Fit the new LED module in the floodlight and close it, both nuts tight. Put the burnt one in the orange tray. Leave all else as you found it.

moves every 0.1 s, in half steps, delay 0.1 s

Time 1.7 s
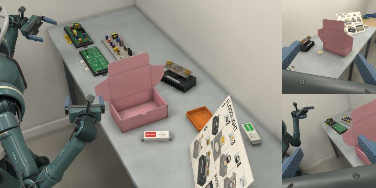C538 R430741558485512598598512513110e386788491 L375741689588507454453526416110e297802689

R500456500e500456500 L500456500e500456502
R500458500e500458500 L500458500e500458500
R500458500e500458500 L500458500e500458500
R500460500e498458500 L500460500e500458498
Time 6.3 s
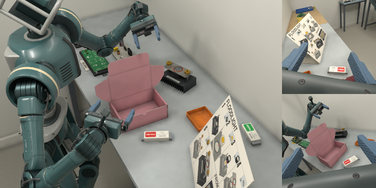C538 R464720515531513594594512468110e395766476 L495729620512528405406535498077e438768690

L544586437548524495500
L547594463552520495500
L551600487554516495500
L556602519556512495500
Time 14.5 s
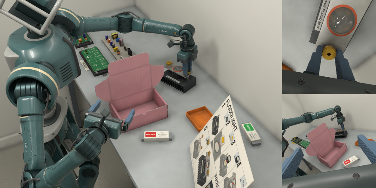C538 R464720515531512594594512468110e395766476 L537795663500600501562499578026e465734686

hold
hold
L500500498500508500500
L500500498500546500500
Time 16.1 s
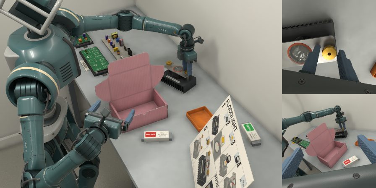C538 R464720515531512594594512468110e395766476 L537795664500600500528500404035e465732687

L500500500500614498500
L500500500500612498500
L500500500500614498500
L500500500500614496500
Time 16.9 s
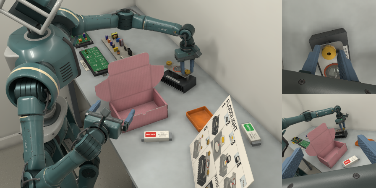C538 R464720515531512594594512468110e395766476 L537795664500600500404500471035e466731687

L500500500500614498500
L500500500500614498500
L500500500500612498500
L500500500500612496500
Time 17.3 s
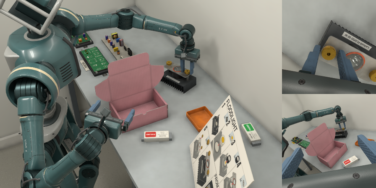C538 R464720515531512594594512468110e395766476 L537795664500600500420500559035e466730687

L500500500500606496500
L500500500500568498500
hold
hold
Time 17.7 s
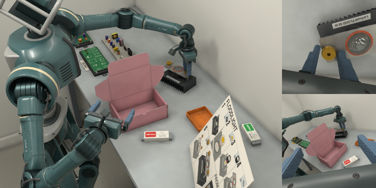C538 R464720515531512594594512468110e395766476 L537795664500600500474500597035e466730687

L500500500500500500465
hold
hold
hold
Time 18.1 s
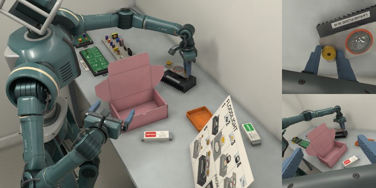C538 R464720515531512594594512468110e395766476 L537795664500600500478500598030e466730687

L500500500500492500500
L500500500500454502500
L500500500500412502500
L500500500500392502500
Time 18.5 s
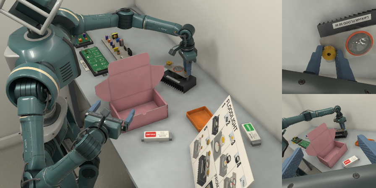C538 R464720515531512594594512468110e395766476 L537795664500600500472500596027e466730687

L500500500500388504500
L500500500500386504500
L500500500500386502500
L500500500500388502500
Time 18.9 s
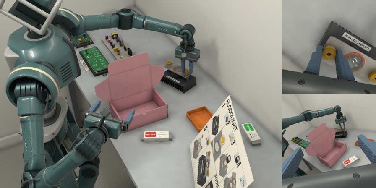C538 R464720515531512594594512468110e395766476 L537795664500600500408500539027e466730687

L500500500500388504500
L500500500500386504500
L500500500500386504500
L500500500498386502500
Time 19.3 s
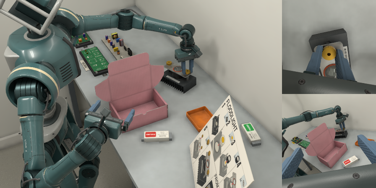C538 R464720515531512594594512468110e395766476 L537795664500600500409500459027e466731687

L500500500498386502500
L500500500498388504500
L500500500498388504500
L500500500498386504500
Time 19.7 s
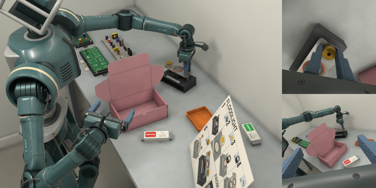C538 R464720515531512594594512468110e395766476 L537795664501600500459501409027e465732687

L500500500498386504500
L500500500498386502500
L500500500498386502500
L500500500498388502500
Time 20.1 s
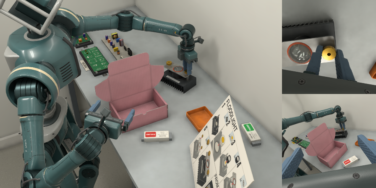C538 R464720515531512594594512468110e395766476 L537795664500600500549500413026e465732686

L500500500498388502500e500496502
L500500500500388502500
L500500500500388502500
L500500500500386504500
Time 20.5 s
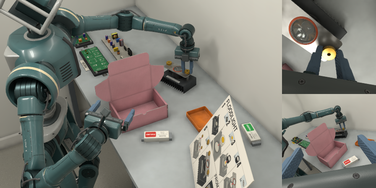C538 R464720515531512594594512468110e395766476 L537795664501600500597499477026e465732687

L500500500498386504500
L500500500498386504500
L500500500500394504500
L500500500500434502500
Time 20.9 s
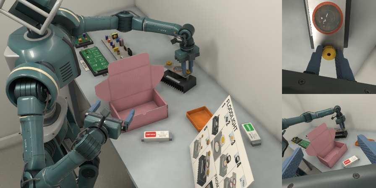C538 R464720515531512594594512468110e395766476 L537795664501600500583499556026e465733687

L500500500498474502500
hold
hold
L500500500500500500510
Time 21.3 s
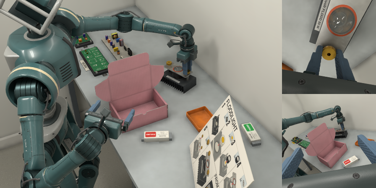C538 R464720515531512594594512468110e395766476 L537795664501600500562499578026e465734686

L500500500500500500509
hold
hold
L500500500498508500500
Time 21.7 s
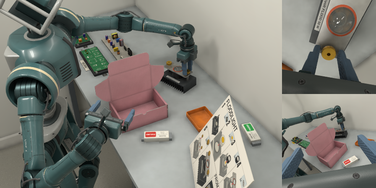C538 R464720515531512594594512468110e395766476 L537795664501600501562499578035e465734686

L500500500500546500500
L500500500500588500500
L500500500500608498500
L500500500500612496500
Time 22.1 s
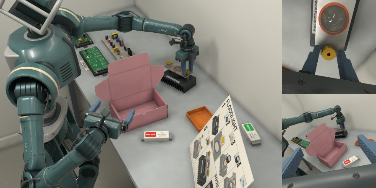C538 R464720515531512594594512468110e395766476 L537795664500600500584500554035e465733686

L500500500500614496500
L500500500500614498500
L500500500500612498500
L500500498500612498500
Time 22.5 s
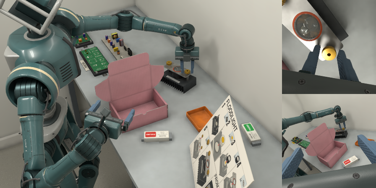C538 R464720515531512594594512468110e395766476 L537795664500600500597500475035e465732687

L500500500502614498500
L500500500500614496500
L500498500500612496500
L500498500500612498500
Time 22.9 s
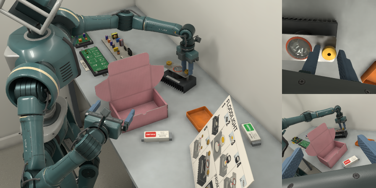C538 R464720515531512594594512468110e395766476 L537795664500600500547500412035e466732687

L500500500500614498500
L500502500500614498500
L500500500500614496500
L500500500500612496500
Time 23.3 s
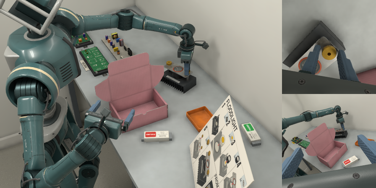C538 R465720515531512594594512468110e395766476 L537795664500600500466500406035e466731687

L500500500500612498500
L500500500500612498500
L500500498500614498500
L500500500500612498500
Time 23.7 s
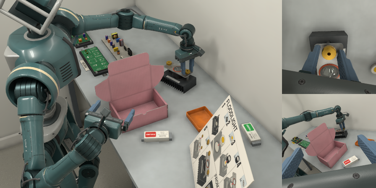C538 R464720515531512594594512468110e395766476 L537795664500600500408500461035e466730687

L500500500500612498500
L500500500500612496500
L500500500500612496500
L500500500500614498500
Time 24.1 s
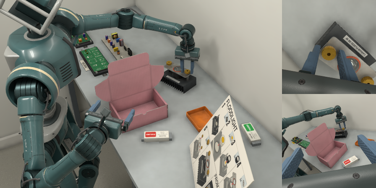C538 R464720515531512594594512468110e395766476 L537795664500600500405500532035e466730687

L500500500500614498500
L500500500500606498500
L500500500500566498500
L500500500500524500500
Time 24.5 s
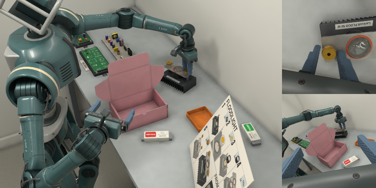C538 R465720515531512594594512468110e395766476 L537795664500600500467500595035e466729687

L500500500500504500500
L500500500500500500465
hold
hold
hold
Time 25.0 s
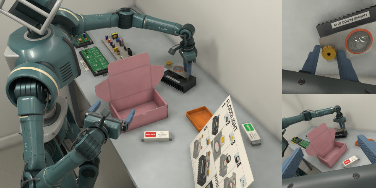C538 R464720515531512594594512468110e395766476 L537795664500600500478500598035e466729687

hold
hold
L500500500500492500500
L500500500500454502500
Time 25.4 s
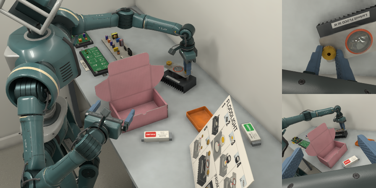C538 R464720515531512594594512468110e395766476 L537795664500600500478500597027e466729687

L500500500500412502500
L500500500500392502500
L500500500500388502500
L500500500500388504500
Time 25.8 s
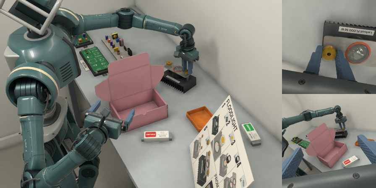C538 R464720515531512594594512468110e395766476 L537795664500600500432500573027e466730687

L500500500500386504500
L500500500500386504500
L500500500500386504500
L500500500500388504500
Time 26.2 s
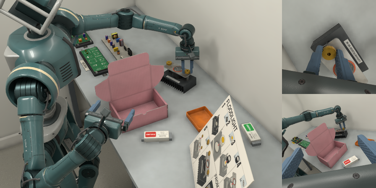C538 R464720515531512594594512468110e395766476 L537795664500600500400500499027e466730687

L500500500500386504500
L500500500498388504500
L500500500498388504500
L500500500498386504500
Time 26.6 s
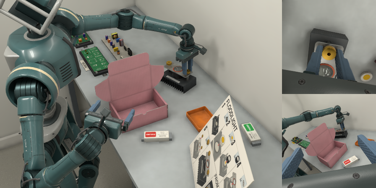C538 R464720515531512594594512468110e395766476 L537795664500600500426501433027e466731687

L500500500498386504500
L500500500498386504500
L500500500498386502500
L500500500498386502500
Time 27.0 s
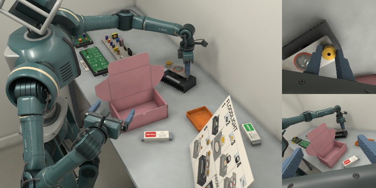C538 R464720515531512594594512468110e395766476 L537794664500600500509500400027e466732686

L500500500498388502500
L500500500498388502500
L500500500498386502500
L500500500500386504500
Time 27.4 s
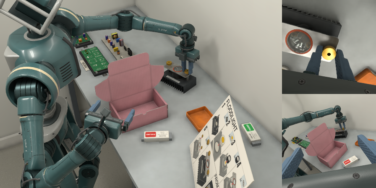C538 R464720515531512594594512468110e395766476 L537794664500600500580500440027e465732687

L500500500500386504500
L500500500500388502500
L500500500500386502500
L500500500498386504500
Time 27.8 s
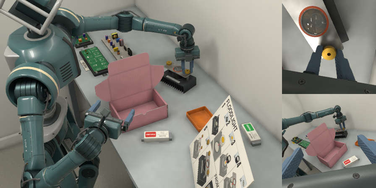C538 R464720515531512594594512468110e395766476 L537794664501600500598499518027e465733687

L500500500498394504500
L500500500498432502500
hold
L500500500500496502500
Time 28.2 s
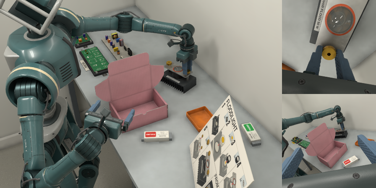C538 R464720515531512594594512468110e395766476 L537794663501600500564499577027e465734686

hold
hold
L500500500498500500510
L500500500498500500509
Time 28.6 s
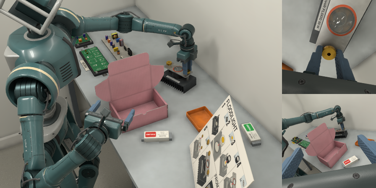C538 R464720515531512594594512468110e395766476 L537794664501600501562499578027e465734686

hold
hold
hold
L500500500
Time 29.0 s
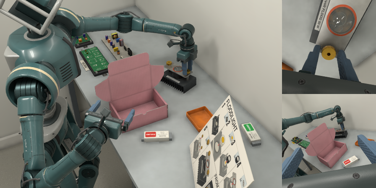C538 R464720515531512594594512468110e395766476 L537794664501600500562500578036e465734686

L500500500500508500500
L500500500500546500500
L500500500500588498500
L500500500500608498500
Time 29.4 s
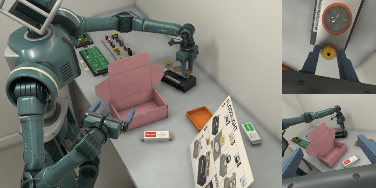C538 R464720515531512594594512468110e395766476 L537794664500600500572500569036e465734686

L500500500502612498500
L500500500500614498500
L500500500500614498500
L500500500500612496500
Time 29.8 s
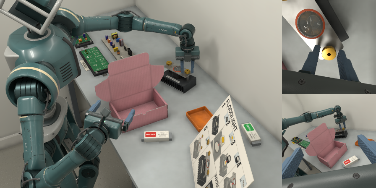C538 R464720515531512594594512468110e395766476 L537794664500600500599500485036e465733686

L500500500500612496500
L500500500500614498500
L500500500500614498500
L500500498500612498500
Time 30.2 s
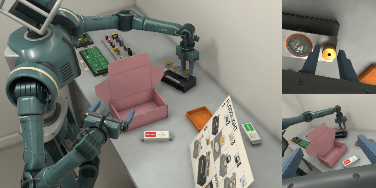C538 R464720515531512594594512468110e395766476 L537794664500600500564500423036e465732686

L500500500500614496500
L500500500500614496500
L500500500500612498500
L500498500500612498500
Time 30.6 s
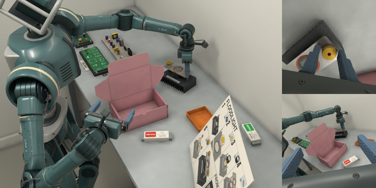C538 R464720515531512594594512468110e395766476 L537795664500600500486500401036e465732687

L500500500500612498500
L500500500500612496500
L500500500500612496500
L500500500500612498500
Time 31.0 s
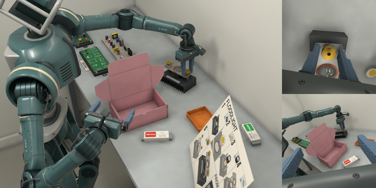C538 R464720515531512594594512468110e395766476 L537794664500600500418500443036e466731687

L500500500500614498500
L500500500500614498500
L500500500500614498500
L500500500500614498500
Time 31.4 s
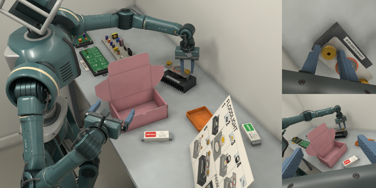C538 R464720515531512594594512468110e395766476 L537794664500600500405500532036e466730687

L500500500500614496500
L500500500500612496500
L500500500500606498500
L500500500500566500500
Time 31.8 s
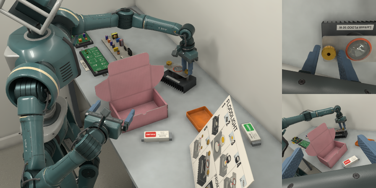C538 R464720515531512594594512468110e395766476 L537794664500600500459500591036e466730687

L500500500500526500500
hold
L500500500500500500465
hold
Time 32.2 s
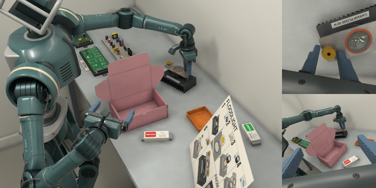C538 R464720515531512594594512468110e395766476 L537794664500600500478500598035e466729687

hold
hold
L500500500500492500500
L500500500500454500500
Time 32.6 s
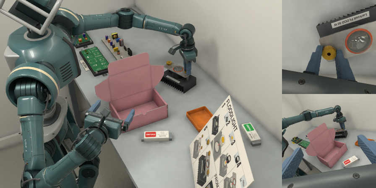C538 R464720515531512594594512468110e395766476 L537794664500600500478500597027e466729687

L500500500500412502500
L500500500500392502500
L500500500500388504500
L500500500500388504500
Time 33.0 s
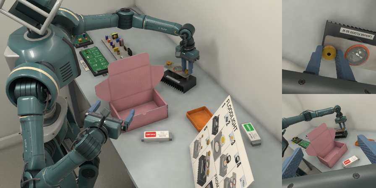C538 R464720515531512594594512468110e395766476 L537794664500600500432500573027e466730687

L500500500500386504500
L500500500500386504500
L500500500500388504500
L500500500500388504500
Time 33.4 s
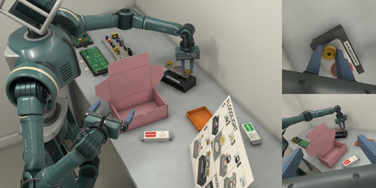C538 R464720515531512594594512468110e395766476 L537794664500600500401500489027e466730687

L500500500500386504500
L500500500498388504500
L500500500498386504500
L500500500498386504500
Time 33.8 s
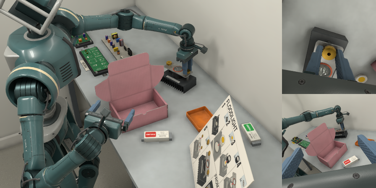C538 R464720515531512594594512468110e395766476 L537794664500600500441500419027e466731687

L500500500498386504500
L500500500498388502500
L500500500498388502500e502496502
L500500500498388502500
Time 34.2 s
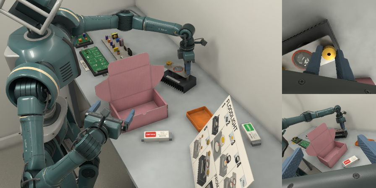C538 R464720515531512594594512468110e395766476 L537794664500600501520500402027e466732687

L500500500498386502500
L500500500498386502500
L500500500498386502500
L500500500500388504500
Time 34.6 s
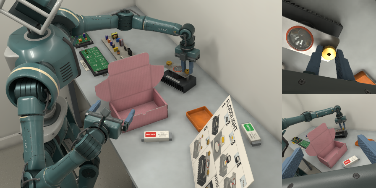C538 R464720515531512594594512468110e395766476 L537794664501600500580500440027e465732687

L500500500500388504500
L500500500500388504500
L500500500498386504500
L500500500498386504500
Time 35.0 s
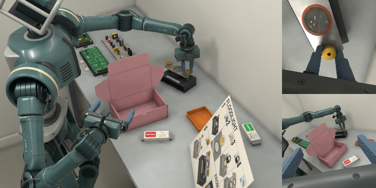C538 R464720515531512594594512468110e395766476 L537794664501600500596499528027e465732687

L500500500500394504500
L500500500500432502500
hold
hold
